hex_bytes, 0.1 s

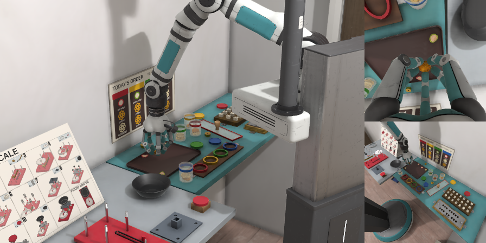R -101 889 1793, -1 100 0, -98 -1 18, 26, tips 0 -20 147, 20 -7 146, 13 17 147, -12 17 146, -22 -7 147. Base. Camera 971, 0 40 92, 100 1 0

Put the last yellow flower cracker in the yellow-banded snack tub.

6E77E17BA800800800EE8800800800800800800800800800800800800800800800800800800
